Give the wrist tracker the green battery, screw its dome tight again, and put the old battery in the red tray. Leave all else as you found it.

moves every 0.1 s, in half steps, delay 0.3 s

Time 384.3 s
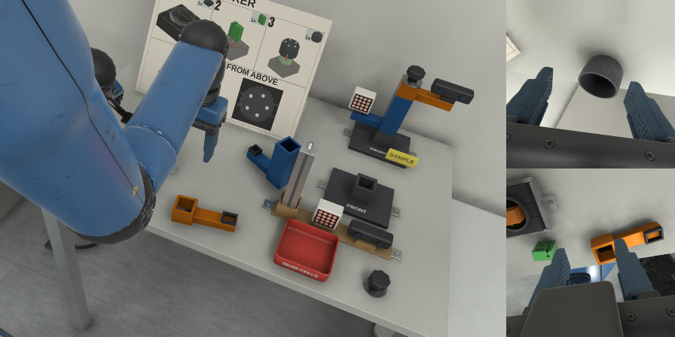C546 R497654403500600500594500465052e476599326 L442667439484582555426527439080e391601359

L487506501501524523500
L491504499500514514500
L497500500500506507500
L500500500
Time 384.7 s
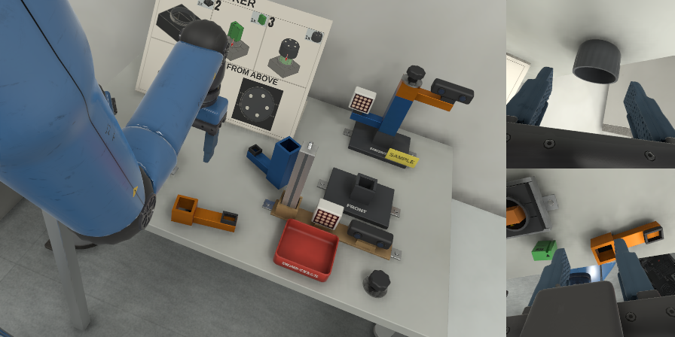C546 R497654403500600500594500465052e476599326 L438669439482571568405504470080e388603355

L500500500
hold
L498502503500500500492
L493508517
L490516532
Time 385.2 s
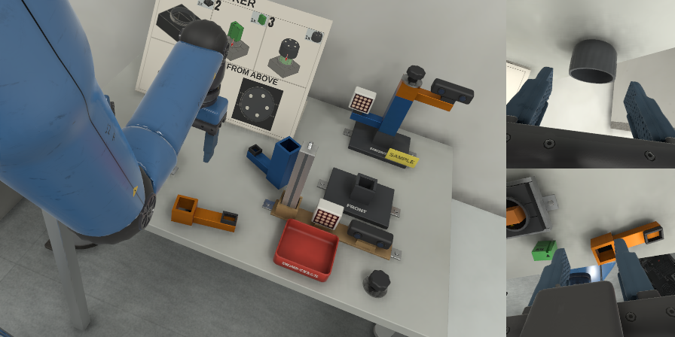C546 R497654403500600500594500465052e476599326 L437669439481570569403500474080e387603354

L490528532
L492534521498500499500
L497530510
L499526502
